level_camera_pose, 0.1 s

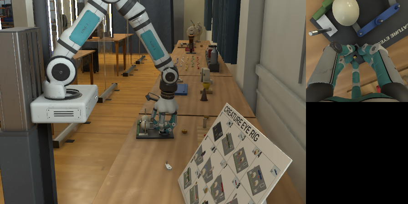R 47 512 1430, -9 99 13, 100 9 4, 26, tips 0 -21 146, 15 -5 144, 15 15 146, -15 14 146, -16 -6 144. Base. Camera 551, 0 26 96, 100 0 0
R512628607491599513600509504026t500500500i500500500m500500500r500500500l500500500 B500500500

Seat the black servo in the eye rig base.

R512628607491599513600509504012t500515492i486494493m480495491r521494491l511495495
